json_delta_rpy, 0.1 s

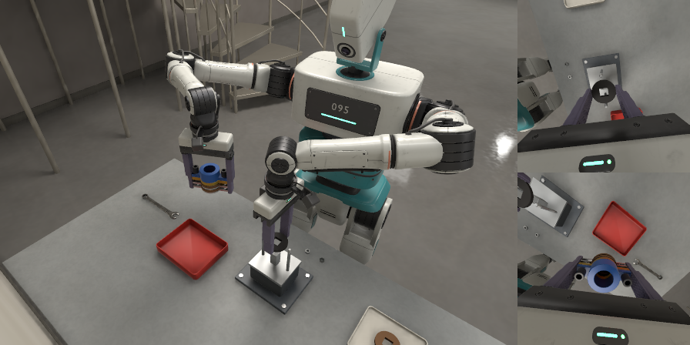R 423 -242 1050, 0 1 -100, 34 -94 -1, 100. L 470 -4 1017, 0 0 -100, 99 -12 0, 56. Base. Camera 952 241 1671, -66 -41 -63, -53 85 1

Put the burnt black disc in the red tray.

{"right": {"position": {"x": -0.3, "y": 0.7, "z": -0.1}, "rotation": {"roll": 0.0, "pitch": 0.1, "yaw": 4.8}, "grip": 0.70}, "left": {"position": {"x": -0.2, "y": 0.5, "z": 16.3}, "grip": 0.36}}
